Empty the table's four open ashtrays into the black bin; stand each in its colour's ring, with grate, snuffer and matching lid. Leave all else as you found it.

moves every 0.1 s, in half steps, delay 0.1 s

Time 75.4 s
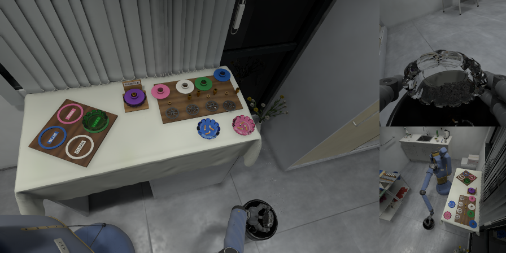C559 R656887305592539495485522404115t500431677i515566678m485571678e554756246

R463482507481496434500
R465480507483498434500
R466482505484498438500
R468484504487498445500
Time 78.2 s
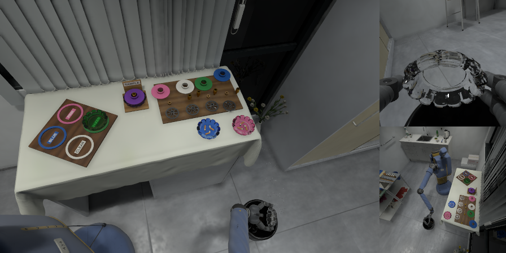C559 R656866304587550498481528406115t500431677i515566678m485571678e562736230

R476410482544502546500
R466406480549502539500
R459404478550504537500
R454402474552506535500
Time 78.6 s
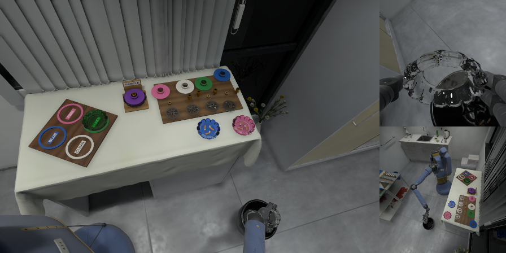C559 R649849301569571516467550420115t500431677i515566678m485571678e563722198

R453396477556506534500
R450392475558506537500
R445384480557504540500
R435380491553502540500
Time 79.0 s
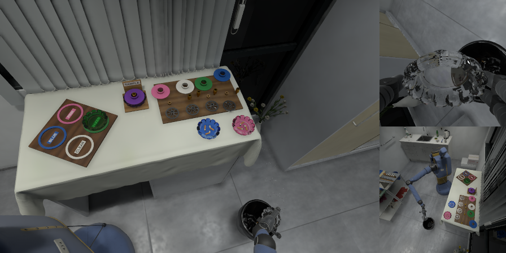C559 R638828297551575542448566446115t500431677i515566678m485571678e556717168

R429378504545500540500
R425378515534496540500
R424378529524490538500
R422382538515486536500
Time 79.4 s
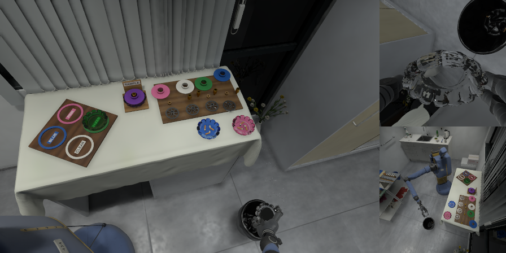C559 R623804300530572562431561462115t500431677i515566678m485571678e549714152

R422384546509486533500
R420388549504484532500
R421388552504484532500
R421388552504484532500
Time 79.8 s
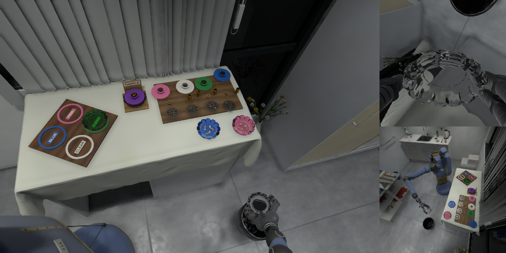C559 R606782310507573567422547458115t500431677i515566678m485571678e550711155

R421386552504482532500
R422388550504482532500e517466546
R420388551504482532500e518464549
R417382553503482534500e521464553
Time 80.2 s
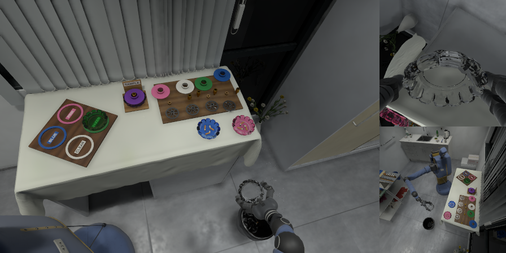C559 R590761320484570569419531450115t500431677i515566678m485571678e554706163

R415384556502482532500e520468559
R419392553504484530500
R412394550504484530500
R405404547502486528500
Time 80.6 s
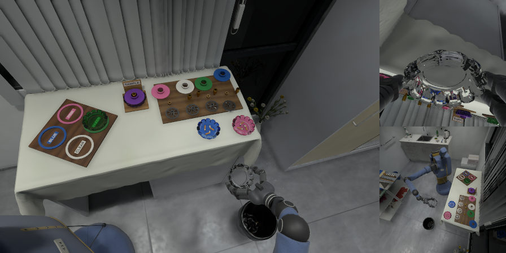C559 R573738331461563567420514441115t500431677i515566678m485571678e557700173

R395412545500486522500
R384424541499488516500
R373438538498490513500e505488527
R368454532496494509500e504486520
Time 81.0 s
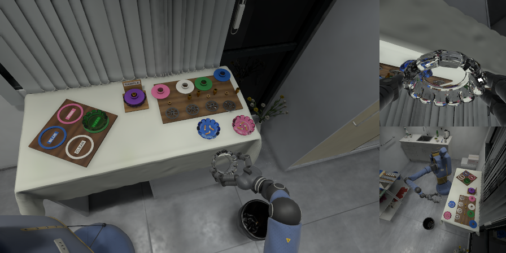C559 R549723340449558563424503435115t500431677i515566678m485571678e559697181

R363468527495496503500
R360478522494496499500
R359490518493498495500
R356494516493498493500e505484536
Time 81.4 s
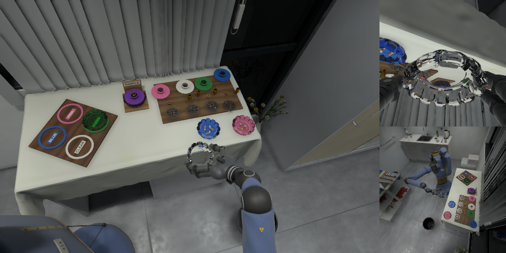C559 R521719345448561559425500434115t500431677i515566678m485571678e560694187

R354496517493498493500e505476544
R356494516493498493500e505472554
R358496516493498493500e505470564
R358494516492500491500
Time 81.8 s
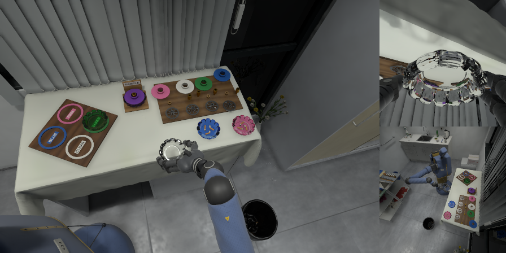C559 R491720349451568555425500433115t500431677i515566678m485571678e561688199

R356496516490500492500
R356498516490498492500e494454603
R358496516491498494500e487448607
R358494514493498493500e478444615
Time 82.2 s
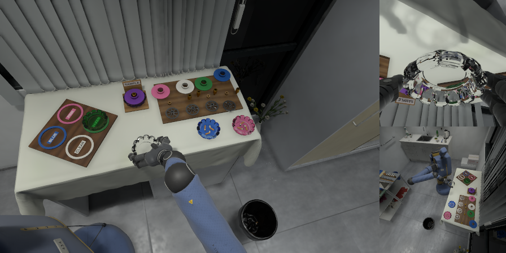C559 R462720353456574550425500433115t500431677i515566678m485571678e560677222

R360494514493498493500e471442620
R362496515492500491500e462438626
R364498515490500492500e452436628
R366496514493500493500e441438626
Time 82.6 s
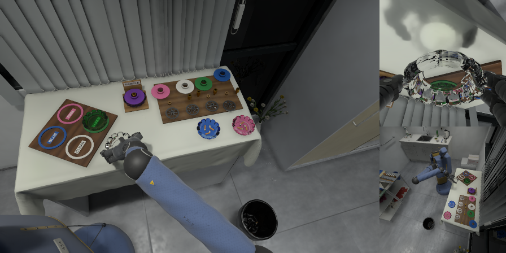C559 R433720356460580545425500433115t500431677i515566678m485571678e551662250

R370496514493498493500e432440622
R372496513493498493500e423442617
R374496513493500493500e416444612
R384496513493500493500e416450600
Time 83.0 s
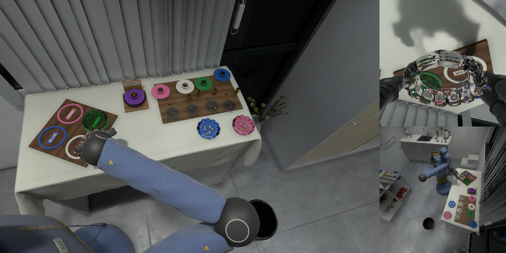C559 R407721360464584540425500433115t500431677i515566678m485571678e533648277

R400496510495498495500e422460581
R430496506495500497500e445474554
R458494502498500498500e469488531
R480496500e490498512
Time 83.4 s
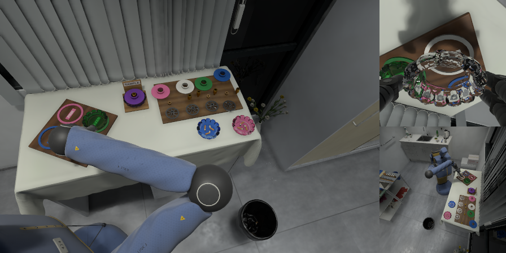C559 R391720361467587537426500433115t500431677i515566678m485571678e519640290

Re502504502
hold
hold
hold
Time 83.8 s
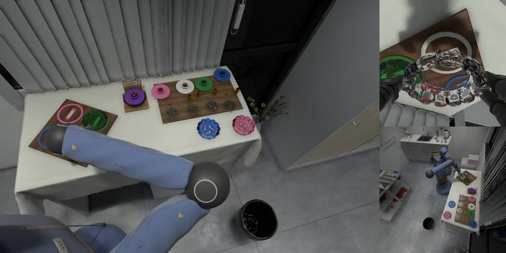C559 R390721361467587537426500433115t500431677i515566678m485571678e519640291

hold
R496498501
R496500501
hold
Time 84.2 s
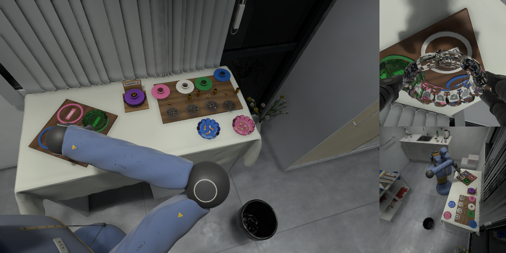C559 R390721362467587537426500433115t500431677i515566678m485571678e519641291

hold
hold
R494504501
R491518504
